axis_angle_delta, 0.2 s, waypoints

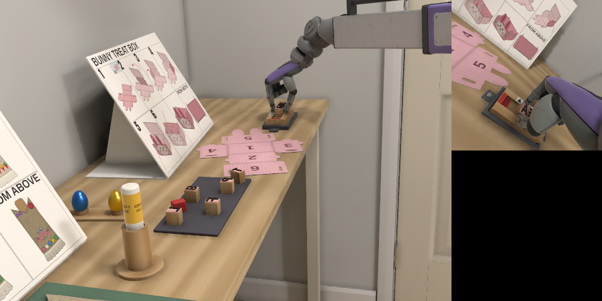R 805 -316 45, 0 0 -100, 96 27 0, 3, tips 15 30 122, 16 64 122, 7 33 70, -8 28 65, -17 31 56. Base. Camera 109 986 418, 53 -79 -31, -84 -54 -6

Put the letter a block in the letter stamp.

position: 0.0 0.1 0.0; gripper: 0.1; thumb: 0.0 -0.1 0.0; index: 0.0 -0.1 0.0; middle: 0.0 0.0 0.1; ring: 0.0 0.0 0.1; little: 0.1 -0.1 0.3
base: 0.0 0.0 0.0
